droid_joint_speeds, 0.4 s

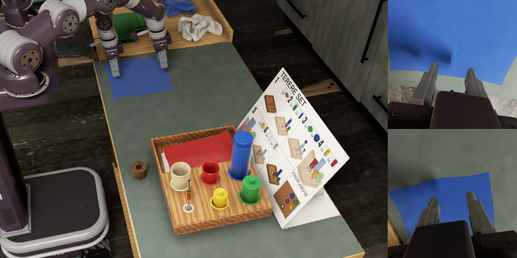R joints -35 74 2 54 -5 45 38, 536 126 83, 12 1 -99, 0 -100 -1, 46. L joints -6 15 68 88 -5 4 11, 351 159 50, 7 0 -100, -1 -100 0, 46. Torso joints 721. Base. Camera 232 -1383 1158, 20 70 -68, 96 -26 2

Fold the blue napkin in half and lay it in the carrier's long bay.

[-0.12, 0.30, -0.14, -0.39, 0.01, 0.26, 0.10, 0.51, 0.00, -0.01, -0.02, 0.01, 0.02, 0.02, -0.02, 0.51, 0.000, 0.000, 0.000, 0.000]
